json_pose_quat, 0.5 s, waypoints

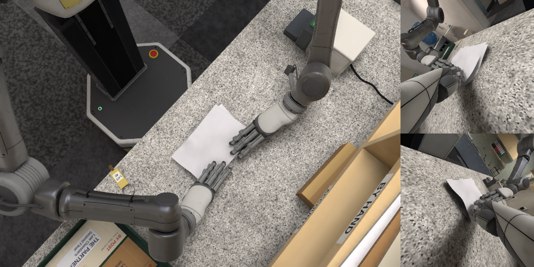R 609 -209 2, 24 10 -97, -27 96 4, 40, tips 30 105 101, 29 155 105, 5 166 110, -19 156 105. L 620 54 3, 23 -13 -97, 37 93 -3, 40, tips 30 -105 101, 29 -155 105, 5 -166 110, -19 -156 105. Camera 623 -233 953, -15 17 -97, 75 66 -1
{"right": {"position": [0.609, -0.209, 0.002], "rotation": [0.127, -0.131, 0.983, 0.036], "gripper": 0.040, "thumb": [0.030, 0.105, 0.101], "index": [0.029, 0.155, 0.105], "middle": [0.005, 0.166, 0.110], "ring": [-0.019, 0.156, 0.105]}, "left": {"position": [0.620, 0.054, 0.003], "rotation": [0.125, 0.185, 0.974, -0.041], "gripper": 0.040, "thumb": [0.030, -0.105, 0.101], "index": [0.029, -0.155, 0.105], "middle": [0.005, -0.166, 0.110], "ring": [-0.019, -0.156, 0.105]}}

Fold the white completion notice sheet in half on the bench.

{"right": {"position": [0.608, -0.213, -0.009], "rotation": [0.129, -0.121, 0.984, 0.032], "thumb": [0.031, 0.105, 0.102], "index": [0.029, 0.155, 0.104]}, "left": {"position": [0.621, 0.054, -0.008], "rotation": [0.130, 0.161, 0.978, -0.037], "thumb": [0.031, -0.105, 0.101], "middle": [0.005, -0.165, 0.111]}}
